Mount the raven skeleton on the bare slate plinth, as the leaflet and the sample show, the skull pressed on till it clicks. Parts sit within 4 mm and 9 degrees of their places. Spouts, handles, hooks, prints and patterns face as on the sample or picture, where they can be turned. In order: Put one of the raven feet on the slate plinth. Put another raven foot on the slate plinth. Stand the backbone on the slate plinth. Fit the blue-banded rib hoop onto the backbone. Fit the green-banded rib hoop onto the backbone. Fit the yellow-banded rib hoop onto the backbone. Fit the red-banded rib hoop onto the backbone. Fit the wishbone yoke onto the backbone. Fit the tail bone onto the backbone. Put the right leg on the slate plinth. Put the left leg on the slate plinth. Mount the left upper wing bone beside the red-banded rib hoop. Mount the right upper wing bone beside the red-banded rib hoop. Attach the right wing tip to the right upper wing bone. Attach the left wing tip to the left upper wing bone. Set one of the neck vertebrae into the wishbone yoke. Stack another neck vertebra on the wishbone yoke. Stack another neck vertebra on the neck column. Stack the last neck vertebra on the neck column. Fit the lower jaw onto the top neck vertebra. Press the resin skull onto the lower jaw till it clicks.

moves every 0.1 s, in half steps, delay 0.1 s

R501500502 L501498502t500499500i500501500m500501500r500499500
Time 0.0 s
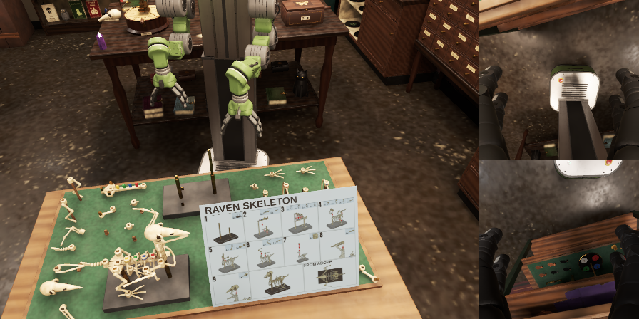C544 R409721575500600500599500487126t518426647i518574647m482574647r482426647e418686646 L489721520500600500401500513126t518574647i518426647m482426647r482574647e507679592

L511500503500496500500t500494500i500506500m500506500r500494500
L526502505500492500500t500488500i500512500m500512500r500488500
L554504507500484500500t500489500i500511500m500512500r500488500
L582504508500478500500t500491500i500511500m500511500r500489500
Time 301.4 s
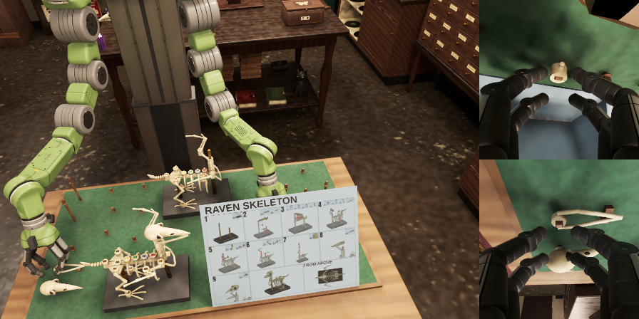C544 R348733380505593463599500513026t519479647i518521646m482522646r482479647e354671480 L517738418518588457592500539026t518521646i518479647m482479646r482521647e471686514

Lt500496500i500506500m500504500r500495500
Lt500496500i500506500m500504500r500495500
Lt500496500i500506499m500504500r500495500
Lt500496500i500501499m500504500r500495500
Lt500501500m500504500r500495500
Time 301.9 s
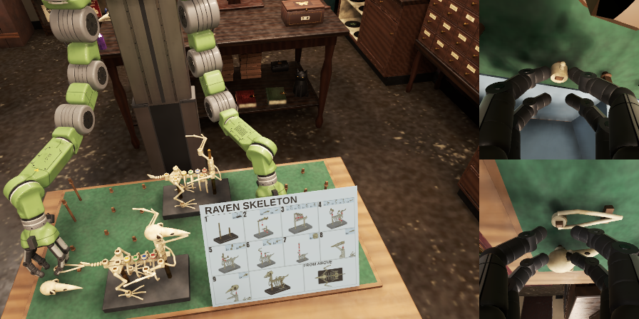C544 R348733380505593463599500513026t519479647i518521646m482522646r482479647e354671480 L517738418518588457592500539018t518517646i518483647m482483646r482516647e471686514

Lt500501500m500504500r500495500
Lm500504500r500495500
Lm500504500r500495500
Lm500505500r500495500
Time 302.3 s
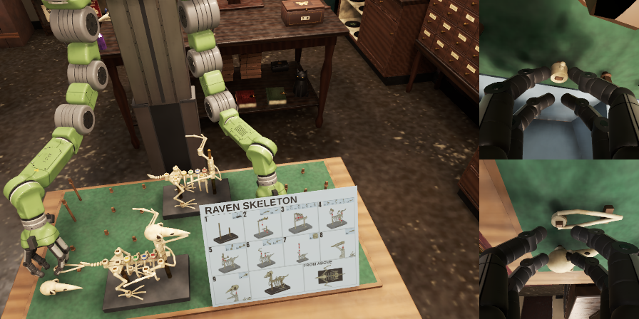C544 R348733380505593463599500513026t519479647i518521646m482522646r482479647e354671480 L517738418518588457592500539019t518517647i518482647m482488646r482510647e471686514

Lm500505500r500496500
Lm500505500
Lt500497499i500505499m500504498r500495498
Lt500489496i500516494m500515493r500484492
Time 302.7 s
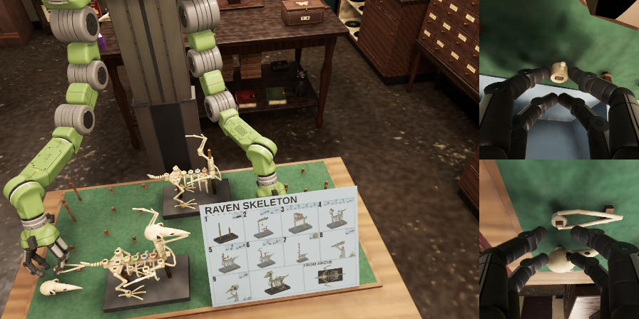C544 R348733380505593463599500513026t519479647i518521646m482522646r482479647e354671480 L517738418518588457592500539017t518516646i518483647m482493647r482506647e471686514

Lt500482492i500526488m500524486r500474484
Lt500481491i500529485m500527483r500472482
L499498503t500481491r500472482
L499492503
L499484503
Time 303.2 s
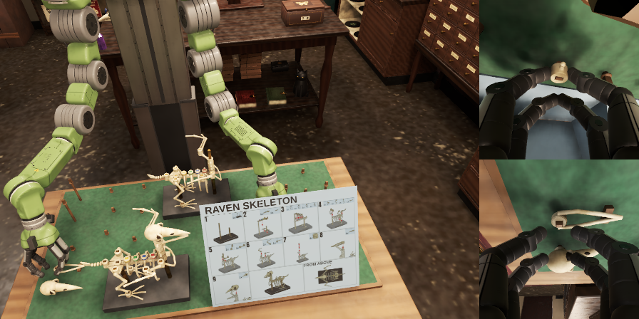C544 R348733380505593463599500513026t519479647i518521646m482522646r482479647e354671480 L517738418518588457592500539013t518515646i518485646m482494646r482504646e471686514

L499474503
L499470503
L499466503
L496460500
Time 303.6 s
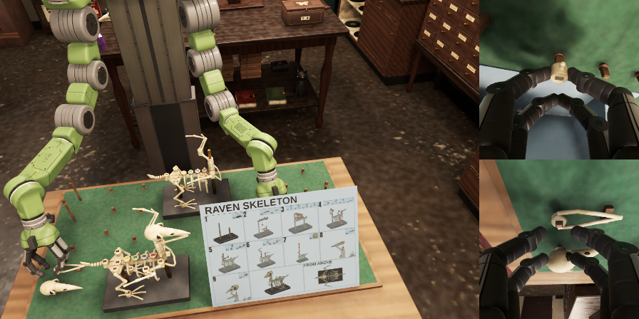C544 R348733380505593463599500513026t519479647i518521646m482522646r482479647e354671480 L517733418518588457592500539013t518515646i518485646m482494646r482504646e471686514

L486442500
L476422496
L468408494
L463400493
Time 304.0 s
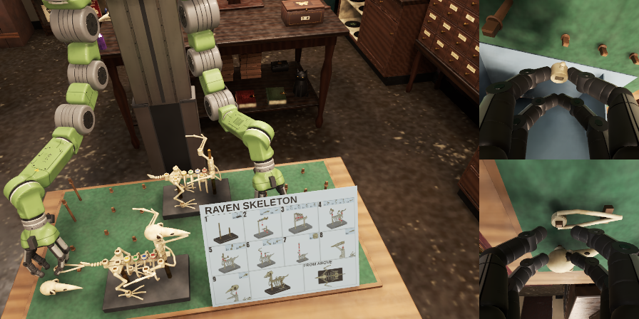C544 R348733380505593463599500513026t519479647i518521646m482522646r482479647e354671480 L514720417518588457592500539013t518515646i518485646m482494646r482504646e470684513

L461396494500498500500
L460398496
L454402502
L447404509501498502500
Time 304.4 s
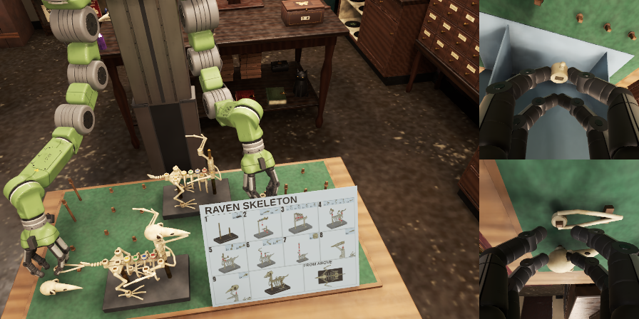C544 R348733380505593463599500513026t519479647i518521646m482522646r482479647e354671480 L506699416519588457592499540013t518515646i518485646m482494646r482504646e470679509

L439410519501496502500
L436416526500496500500
L435424528500496500500
L438434529
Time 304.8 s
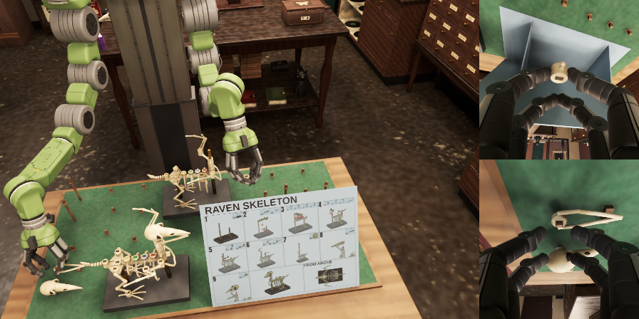C544 R348733380505593463599500513026t519479647i518521646m482522646r482479647e354671480 L494682420520588457591500542013t518515646i518485646m482494646r482504646e467674507

L451452523501498502500
L467474518
L485500509503498501500
L494516506
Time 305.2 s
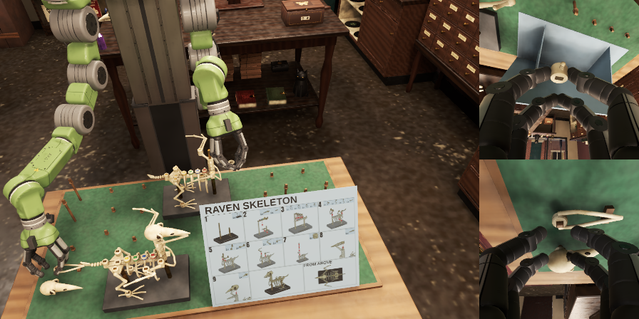C544 R348733380506593463599499513026t519479647i518521646m482522646r482479647e354671480 L484673424520588457590500543013t518515646i518485646m482494646r482504646e463669507

L499516503
hold
hold
hold
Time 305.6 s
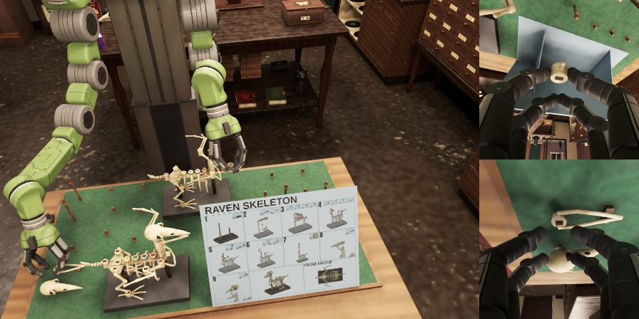C544 R348733380505593463599500513026t519479647i518521646m482522646r482479647e354671480 L484676424521588458590500543013t518515646i518485646m482494646r482504646e462671508

hold
hold
L504500502
hold
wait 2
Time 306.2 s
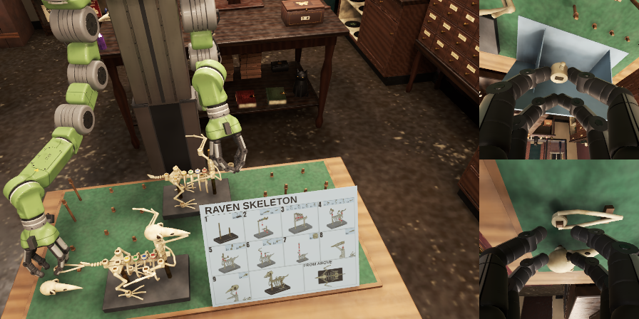C544 R348733380505593463599499513026t519479647i518521646m482522646r482479647e354671480 L485676424520589458590500543013t518515646i518485646m482494646r482504646e463671508

L491496515
L479494531498502501500
L465490557498504501500
R500498504 L451488577500504500500
